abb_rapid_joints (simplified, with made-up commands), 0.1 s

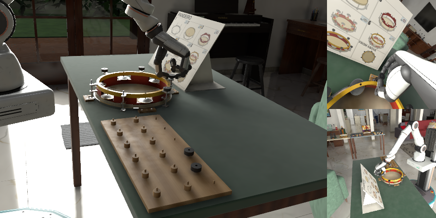R joints 0 25 114 -74 22 87, 671 -51 55, 0 0 -100, 86 -51 0, 8, tips 24 45 154, 25 87 156, 9 62 101, -14 57 90, -30 56 81. Torso joints 489. Base. Camera -146 -936 426, 61 69 -38, 76 -64 6
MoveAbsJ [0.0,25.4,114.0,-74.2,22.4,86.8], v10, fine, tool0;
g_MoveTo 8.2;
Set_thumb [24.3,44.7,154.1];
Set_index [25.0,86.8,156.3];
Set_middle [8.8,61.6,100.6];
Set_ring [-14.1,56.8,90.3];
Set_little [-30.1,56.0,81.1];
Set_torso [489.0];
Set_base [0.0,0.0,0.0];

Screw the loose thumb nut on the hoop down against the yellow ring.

MoveAbsJ [-2.9,27.0,111.2,-72.1,33.5,90.7], v150, fine, tool0;
g_MoveTo 0.0;
Set_thumb [25.3,53.5,151.1];
Set_index [26.1,77.9,153.3];
Set_middle [8.8,61.6,96.3];
Set_ring [-14.1,56.8,86.3];
Set_little [-29.3,57.1,77.7];
